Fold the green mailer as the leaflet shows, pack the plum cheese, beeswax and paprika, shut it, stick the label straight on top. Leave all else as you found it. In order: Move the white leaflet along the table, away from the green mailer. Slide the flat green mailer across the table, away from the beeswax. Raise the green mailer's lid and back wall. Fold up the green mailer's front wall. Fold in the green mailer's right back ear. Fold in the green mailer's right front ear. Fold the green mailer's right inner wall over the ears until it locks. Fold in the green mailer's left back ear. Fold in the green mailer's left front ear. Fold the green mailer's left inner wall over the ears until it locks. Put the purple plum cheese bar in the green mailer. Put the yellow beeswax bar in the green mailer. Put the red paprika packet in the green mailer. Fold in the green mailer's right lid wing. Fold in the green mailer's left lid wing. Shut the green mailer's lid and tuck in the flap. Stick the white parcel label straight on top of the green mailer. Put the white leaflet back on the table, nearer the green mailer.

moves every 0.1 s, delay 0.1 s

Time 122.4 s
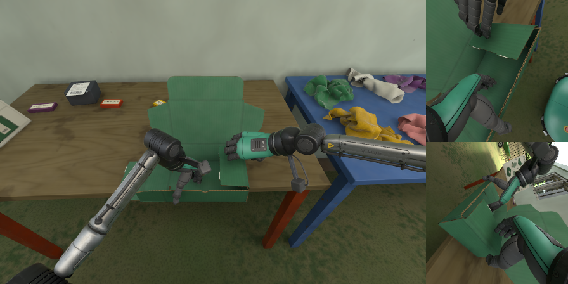C545 R528620347493586551400491500055t515512624i521583626m504581625r488583622l473584609e616551274 L485634328484594470452467419096t515509623i521395624m504393625r487393622l472396602e434603258 E498540

hold
Ri501490499
hold
hold
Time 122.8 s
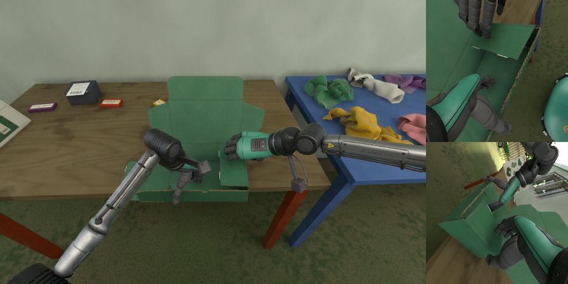C545 R528620347492586551400491500055t515512624i521582626m504581625r488583622l473584609e616551274 L485634328484594470452467419096t515509623i521395624m504393625r487393622l472396602e434603258 E498540

hold
hold
hold
hold
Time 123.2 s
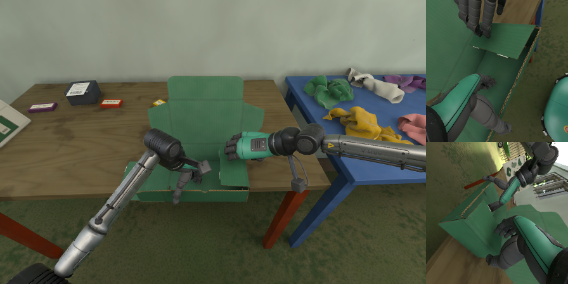C545 R528620347492586551400491500055t515512624i521581625m504581625r488583622l473584609e616551274 L485634328484594470452467419096t515509623i521395624m504393625r487393622l472396602e434603258 E498540

hold
hold
Ri501492500
hold
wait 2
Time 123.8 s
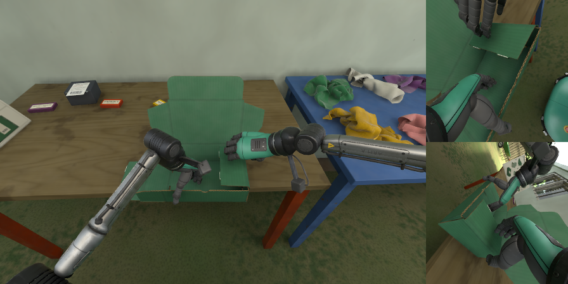C545 R528620347493586551400491500055t515512624i521581625m504581625r488583622l473584609e616551274 L485634328484594470452467419096t515509623i521395624m504393625r487393622l472396602e434603258 E498540

Ri501493499 Lm501495500
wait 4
Lm502495501
hold
Lt498498500
hold
Ri502493500
hold
Lm501495502
hold
Ri501493500
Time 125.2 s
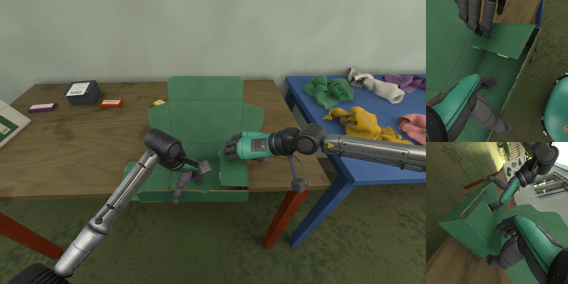C545 R528620347493586551400491500055t515512624i521582625m504581625r488583622l473584609e616551274 L485634328484594470452467419096t515508622i521395624m504394625r487393622l472396602e434603258 E498540

hold
hold
hold
Lm502494500
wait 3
Ri501494500 Lm501495500
hold
Lm501495499
Lt499499501
hold
hold
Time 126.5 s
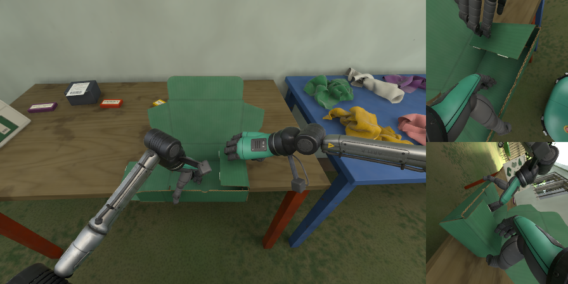C545 R528620347493586551400491500055t515512624i521582625m504581625r488583622l473584609e616551274 L485634328484594470452466419096t515509622i521395624m504393624r487393622l472396602e434603258 E498540

Lm501495501
hold
hold
Lm502496502
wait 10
R505506502
R507505502
